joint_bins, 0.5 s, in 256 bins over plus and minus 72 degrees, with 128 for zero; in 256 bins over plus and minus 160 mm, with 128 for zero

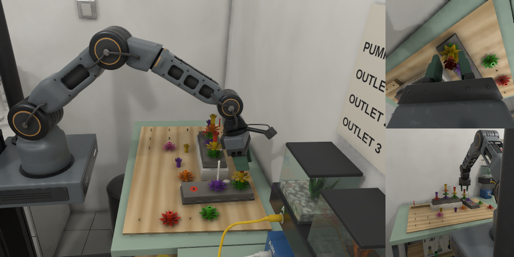R joints 10 43 78 -7 42 -160, 653 -124 122, 29 -14 -95, -43 -90 0, 36. Torso joints 521. Base. Camera 386 -848 613, 14 88 -45, 99 -14 3

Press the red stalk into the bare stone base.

121 119 126 128 139 130 76 128 128 128 128
